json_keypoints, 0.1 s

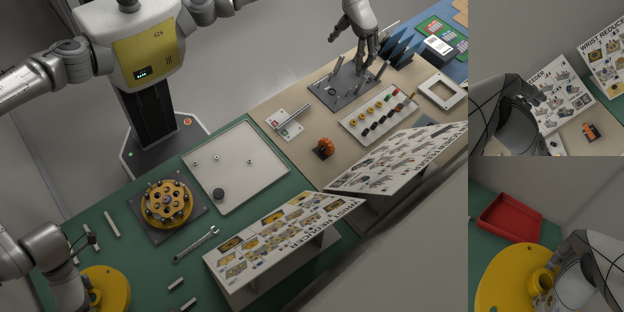R 673 -517 108, 0 0 -100, 95 -32 0, 21, tips 14 25 134, 17 76 135, 7 47 72, -11 44 64. L 592 380 405, 0 0 -100, -100 0 0, 104, tips 9 10 133, 25 -112 135, 7 -113 135, -11 -113 131. Base. Camera 915 -279 1025, -35 31 -88, 60 80 4
{"right": {"points": [672.5, -516.4, 228.3, 653.2, -510.3, 108.3, 692.0, -523.3, 108.3], "thumb": [14.3, 24.6, 133.7], "index": [16.8, 76.3, 135.4], "middle": [6.8, 47.1, 72.2], "ring": [-10.6, 44.3, 63.6]}, "left": {"points": [591.8, 379.3, 525.3, 529.7, 379.5, 405.5, 653.4, 379.5, 405.2], "thumb": [8.8, 9.9, 133.1], "index": [24.9, -112.5, 134.8], "middle": [6.5, -112.6, 135.3], "ring": [-11.3, -113.2, 131.3]}, "base": [0.0, 0.0, 0.000]}

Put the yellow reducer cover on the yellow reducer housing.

{"right": {"points": [663.3, -496.6, 266.5, 651.1, -492.6, 146.5, 675.4, -501.4, 146.5], "thumb": [19.1, 68.5, 115.9], "index": [23.9, 30.7, 113.9], "middle": [6.8, 47.1, 69.2], "ring": [-10.5, 44.7, 61.6]}, "left": {"points": [590.9, 379.9, 525.4, 528.8, 380.0, 405.5, 652.5, 380.0, 405.3]}}
